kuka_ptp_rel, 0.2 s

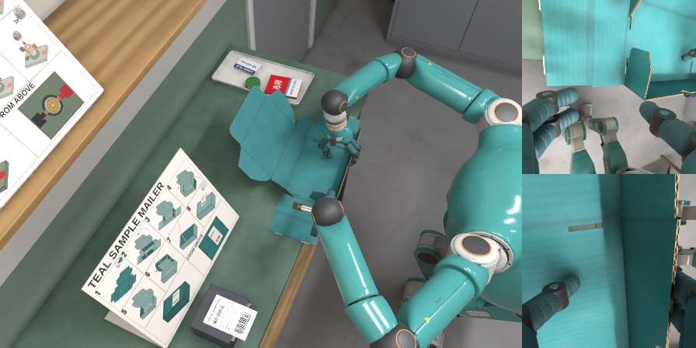R joints 123 48 -72 89 -73 99 70, 502 -54 26, -19 1 -98, -98 1 19, 58, tips 0 -37 145, 12 38 146, -12 38 146. L joints 114 99 -62 118 -58 72 -38, 469 210 108, 13 -47 -87, 4 -88 48, 60, tips 0 39 145, 12 -38 147, -12 -38 147. Torso joints 301. Base. Camera 338 827 1199, 26 -51 -82, -91 -41 -4

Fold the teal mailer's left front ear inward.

R: GRIP(70.2)
L: PTP_REL {A1 -7.51, A2 9.58, A3 -2.03, A4 1.14, A5 7.47, A6 -8.68, A7 -13.67}
L: GRIP(60.9)
